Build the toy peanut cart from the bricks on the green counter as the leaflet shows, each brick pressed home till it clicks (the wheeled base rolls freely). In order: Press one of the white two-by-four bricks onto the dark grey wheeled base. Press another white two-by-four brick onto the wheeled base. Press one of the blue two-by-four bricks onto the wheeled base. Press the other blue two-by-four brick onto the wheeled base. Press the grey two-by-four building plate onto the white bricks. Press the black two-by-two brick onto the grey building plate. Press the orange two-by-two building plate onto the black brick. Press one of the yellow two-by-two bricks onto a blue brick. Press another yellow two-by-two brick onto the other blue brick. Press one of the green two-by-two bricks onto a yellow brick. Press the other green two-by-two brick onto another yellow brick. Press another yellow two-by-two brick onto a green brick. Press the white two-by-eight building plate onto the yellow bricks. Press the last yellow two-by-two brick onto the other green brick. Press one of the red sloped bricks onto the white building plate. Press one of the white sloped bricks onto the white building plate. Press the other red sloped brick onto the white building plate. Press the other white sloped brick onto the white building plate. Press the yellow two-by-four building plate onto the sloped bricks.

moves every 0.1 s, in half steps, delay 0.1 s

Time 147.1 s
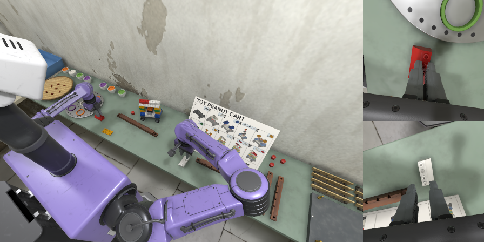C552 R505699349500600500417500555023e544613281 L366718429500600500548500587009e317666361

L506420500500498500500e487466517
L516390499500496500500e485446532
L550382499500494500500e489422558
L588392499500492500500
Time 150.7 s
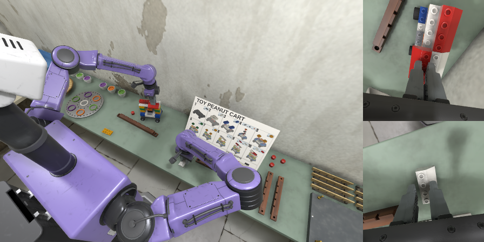C552 R506718349500600499417500555023e544621287 L458688428500600500515500599009e386599403

hold
R500500500
hold
L498502501
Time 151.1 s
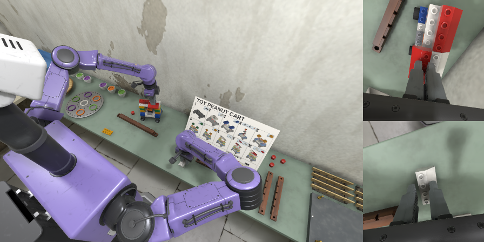C552 R506718349500600500417500555023e544622287 L458688428500600500515500599009e386599403

L498502501498500501510
L498502501498500501509
hold
hold
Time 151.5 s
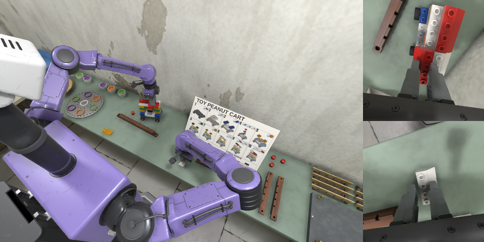C552 R506718349500600500417500555023e544622287 L458688428500600499515501599017e386600403

L501502502
L501494502
L501486502
L501486502
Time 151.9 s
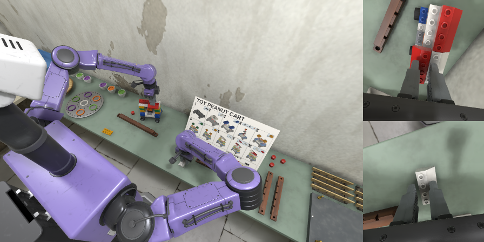C552 R506718349500600500417500555023e544622287 L458688428500600499515501599018e386599403

hold
hold
L500500500500500500482
L500500500
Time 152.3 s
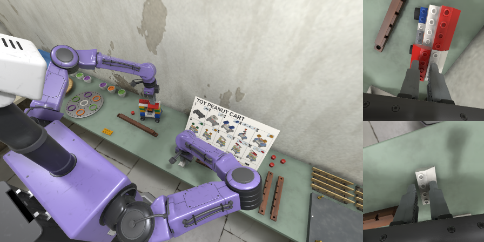C552 R506718349500600500417500555023e544622287 L458686428500600499515501599018e385599402

hold
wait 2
L499504498e497506503
L499510496e497508503
L499516496e499510504
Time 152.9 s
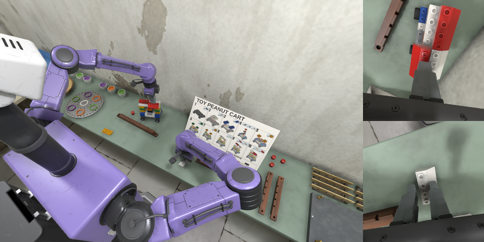C552 R506718349500600500417500555023e544622287 L458687428500600499515501599000e385599402

L499520498
L499526498
L497530499
L497518499
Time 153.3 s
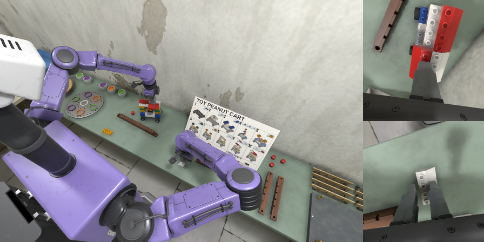C552 R506718349500600500417500555023e544622287 L458688428500600500515500599000e385600403

L497508497
L499504496
hold
hold
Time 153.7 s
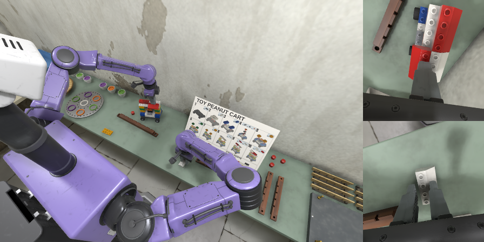C552 R506718349500600500417500555023e544622287 L458688428500600500515500599000e385600403

hold
hold
hold
R500500500500500500477
hold
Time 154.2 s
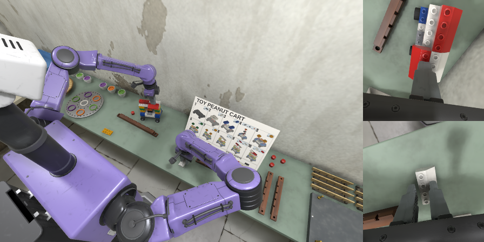C552 R506718349500600500417500555023e544622287 L458688428500600500515500599000e385600403

R500500500
hold
R500490500 L497496499500502500500
R500474500 L497482499
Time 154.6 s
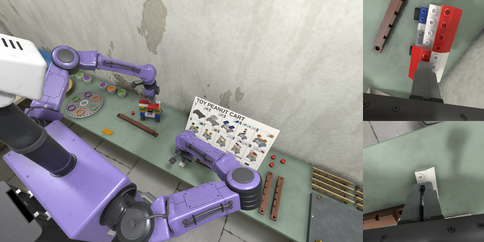C552 R506718349500600500417500555009e544622287 L458688428500600500515500599000e385600403

R501444502500496500500 L490460488500508500500
R497408505500488500500e502460474 L476438470500516500500
R493386517500470500500e497454484 L453436446500526500540e431464486
R487382540500448500500e489458506 L431448421500538500540e407470486
